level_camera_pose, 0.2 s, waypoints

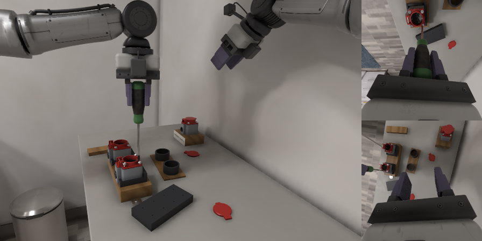R 121 26 643, -48 74 47, 70 -1 72, 50. L -96 117 524, 1 100 -6, 98 1 20, 29. Base. Camera 372, 1 30 95, 100 -4 0
R530507411452574547570499572050 L476529381501600494598501520029 B500500500

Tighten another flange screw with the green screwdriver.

L477529381504600496574500567000
